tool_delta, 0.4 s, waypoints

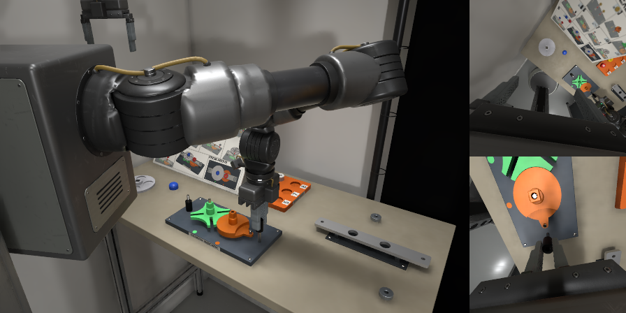R 50 510 700, 0 100 -1, 60 0 80, 19. L -340 115 972, 0 100 0, 99 0 -17, 110. Base. Camera 586, -1 42 91, 100 2 0

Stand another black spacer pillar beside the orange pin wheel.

R500500535500500500481 L500500500 B500500500
